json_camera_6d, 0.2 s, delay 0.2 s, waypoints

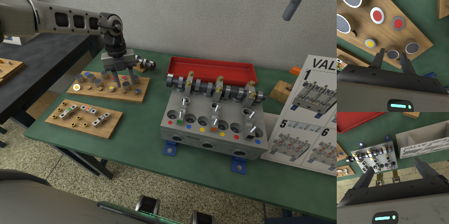R 279 -171 267, 0 60 80, 97 20 -15, 110. L -170 -118 607, 4 71 71, 96 -21 16, 44. Base. Head 14 53. Camera 462, 0 -60 -80
{"right": {"position": [0.279, -0.171, 0.267], "rotation": [0.249, -0.777, 0.578, 0.968, 0.200, -0.149], "gripper": 0.110}, "left": {"position": [-0.170, -0.118, 0.607], "rotation": [-0.262, -0.674, 0.690, 0.964, -0.212, 0.159], "gripper": 0.044}, "base": [0.000, 0.000, 0.000], "head": [0.252, 0.931]}

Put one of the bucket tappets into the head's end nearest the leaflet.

{"right": {"position": [0.279, -0.171, 0.267], "rotation": [0.249, -0.777, 0.578, 0.968, 0.200, -0.149], "gripper": 0.110}, "left": {"position": [-0.169, -0.141, 0.572], "rotation": [-0.262, -0.670, 0.695, 0.964, -0.212, 0.159], "gripper": 0.021}, "base": [0.000, 0.000, 0.000], "head": [0.252, 0.931]}
